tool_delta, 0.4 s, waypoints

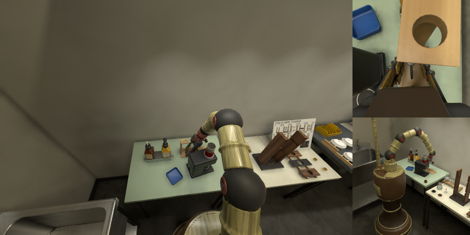R 99 925 579, -43 90 -9, -21 0 98, 45. Base. Camera 1745, 0 68 74, 100 0 0

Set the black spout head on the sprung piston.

R499499502500501499471 B500500500
